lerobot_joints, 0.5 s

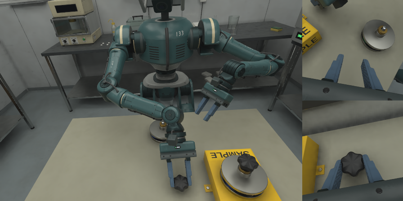R joints 70 9 -81 69 -151 65 66, 662 -3 35, 72 3 -70, 5 -100 0, 42. L joints 52 56 -53 125 -104 65 0, 426 115 102, 30 -56 -77, -88 -48 1, 39. Torso joints 373. Base. Camera 952 -55 552, -82 -5 -57, 0 100 -8
{"right_j1.pos": 70.2, "right_j2.pos": 8.9, "right_j3.pos": -81.1, "right_j4.pos": 69.0, "right_j5.pos": -151.4, "right_j6.pos": 65.0, "right_j7.pos": 66.1, "right_grip.pos": 38, "left_j1.pos": 51.8, "left_j2.pos": 55.8, "left_j3.pos": -53.0, "left_j4.pos": 125.4, "left_j5.pos": -104.1, "left_j6.pos": 65.2, "left_j7.pos": -0.3, "left_grip.pos": 36, "t1.pos": 373.4, "forward.pos": 0.0, "left.pos": 0.0, "turn_left.pos": 0.0}

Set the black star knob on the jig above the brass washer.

{"right_j1.pos": 72.9, "right_j2.pos": 19.7, "right_j3.pos": -78.5, "right_j4.pos": 95.5, "right_j5.pos": -147.6, "right_j6.pos": 77.9, "right_j7.pos": 67.6, "right_grip.pos": 29, "left_j1.pos": 51.8, "left_j2.pos": 55.9, "left_j3.pos": -53.0, "left_j4.pos": 125.3, "left_j5.pos": -104.1, "left_j6.pos": 65.2, "left_j7.pos": -0.3, "left_grip.pos": 36, "t1.pos": 373.4, "forward.pos": -0.1, "left.pos": -0.1, "turn_left.pos": 0.0}
